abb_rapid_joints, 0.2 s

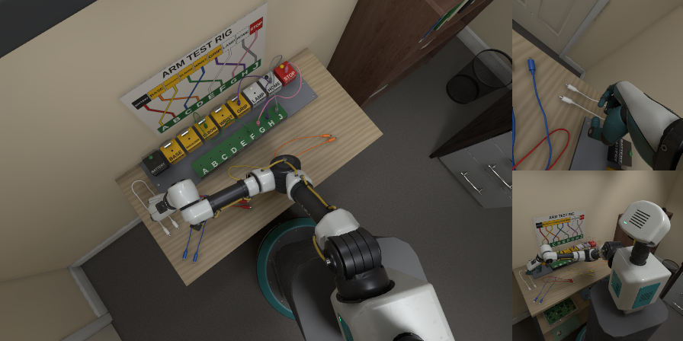R joints 8 48 105 41 -68 -4, 484 -450 90, 2 -18 -98, 98 21 -2, 11, tips 17 28 107, 17 66 108, 6 43 74, -10 40 66, -22 39 59. Torso joints 312. Base. Camera 218 -306 1096, -7 -18 -98, -96 29 1
MoveAbsJ [8.0,47.8,105.4,41.0,-68.4,-3.7], vmax, fine, tool0;
g_MoveTo 11.4;
Set_thumb [17.5,28.1,106.5];
Set_index [17.4,65.8,107.6];
Set_middle [6.4,43.3,74.4];
Set_ring [-10.1,40.2,66.0];
Set_little [-21.8,39.1,59.3];
Set_torso [312.3];
Set_base [0.0,0.0,0.0];

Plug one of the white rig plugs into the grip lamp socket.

MoveAbsJ [15.2,48.9,94.7,60.2,-70.8,-11.6], vmax, fine, tool0;
g_MoveTo 11.5;
Set_thumb [17.9,27.2,107.1];
Set_index [17.6,65.3,108.2];
Set_middle [5.7,43.6,74.8];
Set_ring [-10.1,40.3,65.7];
Set_little [-21.4,39.5,59.0];
Set_base [-0.1,0.0,0.0];
